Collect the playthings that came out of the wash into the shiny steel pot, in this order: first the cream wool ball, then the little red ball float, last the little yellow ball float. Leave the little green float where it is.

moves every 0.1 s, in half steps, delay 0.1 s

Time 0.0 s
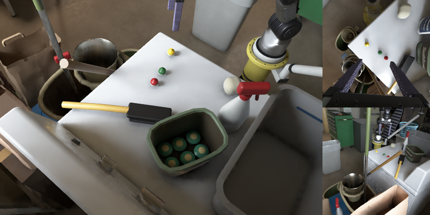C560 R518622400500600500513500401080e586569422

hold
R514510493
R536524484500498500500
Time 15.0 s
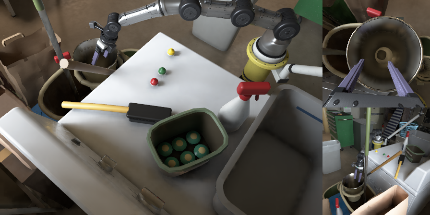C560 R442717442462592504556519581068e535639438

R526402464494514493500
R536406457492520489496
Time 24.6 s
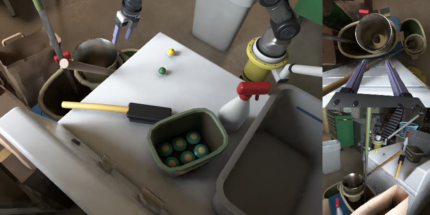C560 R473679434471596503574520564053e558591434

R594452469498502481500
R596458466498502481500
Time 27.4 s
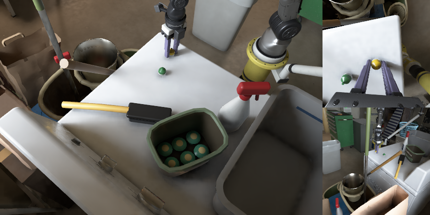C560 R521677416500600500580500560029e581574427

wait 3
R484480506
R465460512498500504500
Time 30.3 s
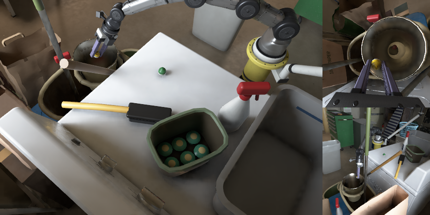C560 R440710439451587489572547551029e538628441

R490582511
R486582511499500502500
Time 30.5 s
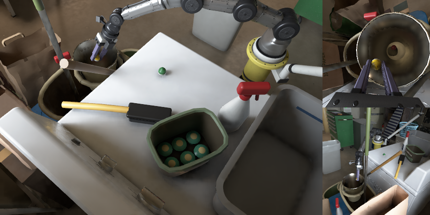C560 R439718440452587489572546551029e537634442

R488582512
R489570510
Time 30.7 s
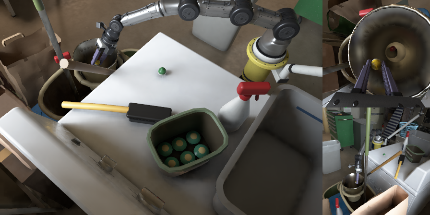C560 R437727441452587489572547551029e535643443

R491554509
R495540506500500500514
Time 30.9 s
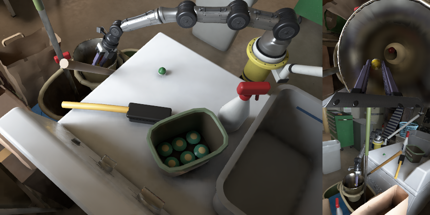C560 R436734442452587489572547551029e535652443

R496520503
hold
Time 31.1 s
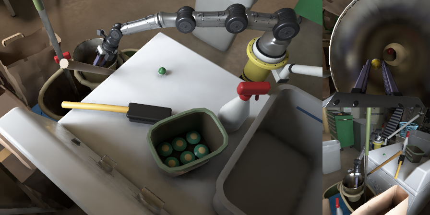C560 R436738443452587489572547551029e535659444

hold
hold
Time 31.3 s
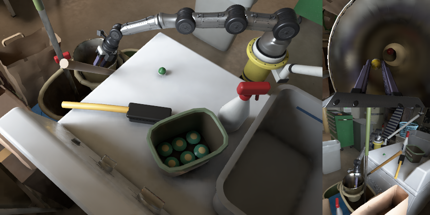C560 R436738443452587489572547551031e535660444

hold
hold
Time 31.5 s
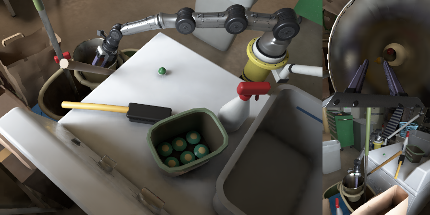C560 R436738443452587489572547551043e535660444

hold
hold
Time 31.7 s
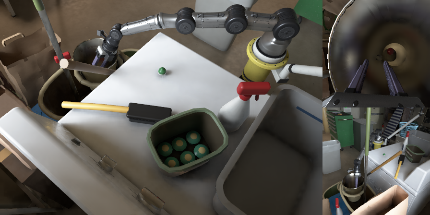C560 R436738443452587489572547551043e535660444

R501474498
R502446496
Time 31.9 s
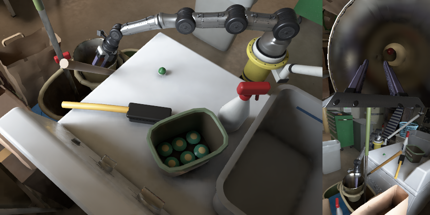C560 R436738443452587489572547551043e535660444

R503420495
R508412493500500500538
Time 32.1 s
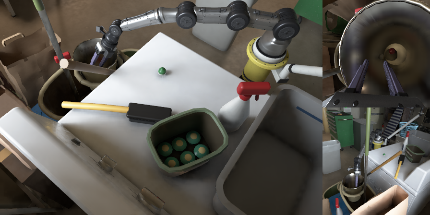C560 R436730442452587489572547551043e535653444

R503400493
R505402494
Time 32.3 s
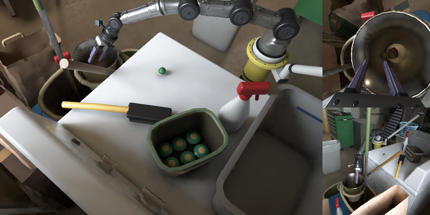C560 R437720442451586489572547551051e535643443

R504406495
R504412497
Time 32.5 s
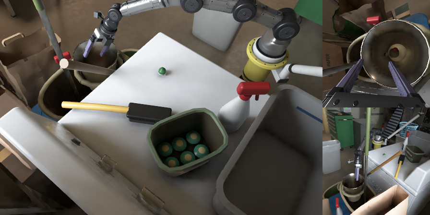C560 R437709441451586489572547551079e536634443

R503426499
R500442500
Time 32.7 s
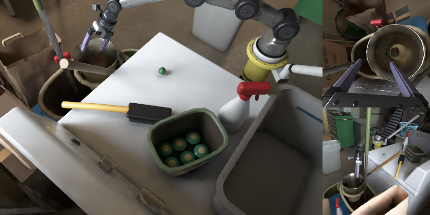C560 R437698441451586489572547551080e538626442

R500468500
hold
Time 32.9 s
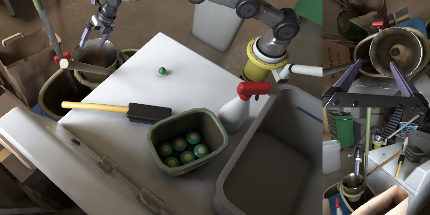C560 R437694441451587489572547551080e539625442

hold
hold
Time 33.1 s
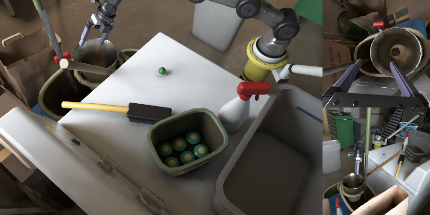C560 R437694441451587489572547551080e539624442

hold
hold
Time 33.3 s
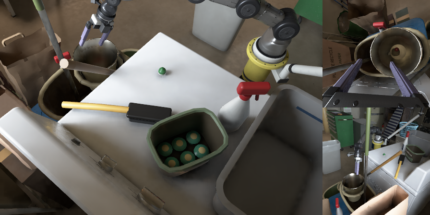C560 R437694441451587489572547551080e539624442

hold
hold
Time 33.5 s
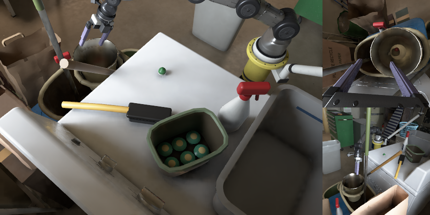C560 R437694441451587489572547551080e539624442

hold
hold
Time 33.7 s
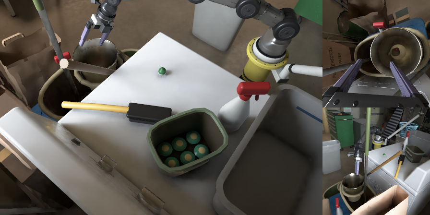C560 R437694441451587489572547551080e539624442

done
